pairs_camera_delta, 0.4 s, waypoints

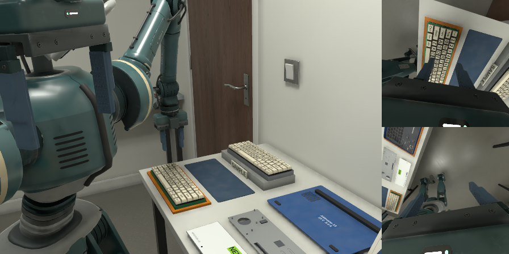R -129 -10 390, 6 95 32, -41 32 -85, 110. L -64 65 1286, 7 94 32, 93 -18 33, 53. Base. Camera 599, -6 -95 -32

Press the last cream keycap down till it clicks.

R: position x=+0 y=+0 z=+1 | L: position x=+12 y=-33 z=+29 rotation rx=-0.3 ry=-0.1 rz=+0.5 grip=+7 | base forward=+0 left=+0 turn_left=+0.0
